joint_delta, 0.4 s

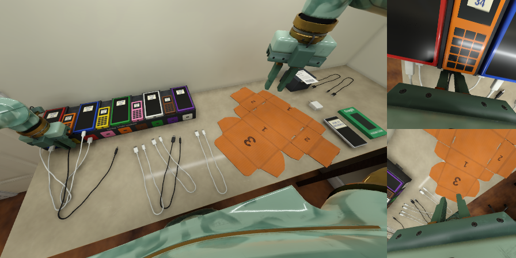R joints 134 71 -103 121 -115 124 -143, 406 -329 1033, 0 0 -100, -50 -87 0, 24. L joints 103 56 -115 82 115 -77 46, 546 401 793, 2 0 -100, -1 -100 0, 15. Torso joints 245. Base. Camera 174 -20 1267, 54 -16 -83, -28 -96 0

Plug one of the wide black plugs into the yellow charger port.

R499499500498500499500500 L498493504488499504495493
